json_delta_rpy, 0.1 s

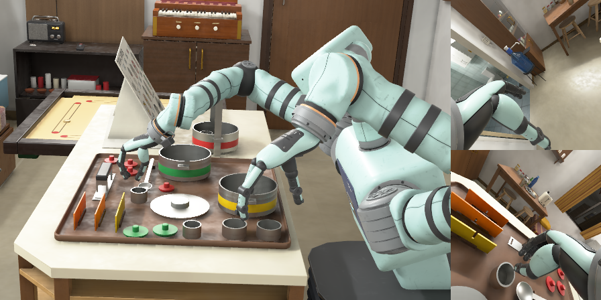R 653 -168 68, 8 -2 -100, 97 -24 8, 14, tips 13 26 104, 20 53 105, 5 53 105. L 386 430 267, 0 0 -100, -87 -50 0, 81, tips 13 10 103, 18 -89 104, 3 -90 105. Base. Camera 485 1281 640, -3 -94 -33, -100 2 5

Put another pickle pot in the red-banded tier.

{"right": {"position": {"x": 0.2, "y": 0.3, "z": -0.2}}, "left": {"position": {"x": 0.0, "y": -0.3, "z": 0.1}}}
